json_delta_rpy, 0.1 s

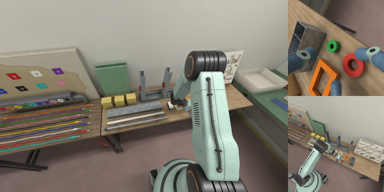R 401 -296 65, -6 -76 -64, 5 64 -77, 62, tips 0 -39 147, 34 20 146, -34 20 146. Base. Head -12 50. Camera 44 194 759, 63 -13 -77, -21 -98 0

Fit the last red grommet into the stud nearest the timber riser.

{"arm": {"position": {"x": 0.2, "y": -2.6, "z": -6.2}}}
